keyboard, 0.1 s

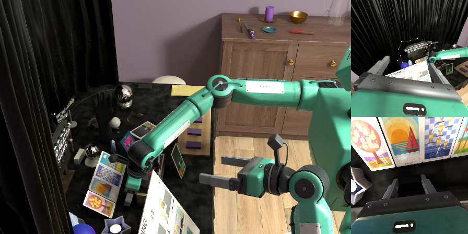R -166 1088 1032, -26 97 2, 8 0 100, 62. L 95 642 691, -87 22 45, 50 28 82, 110. Base. Camera 1857, 0 58 81, 100 0 0

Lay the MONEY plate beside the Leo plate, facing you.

R> d1 r12
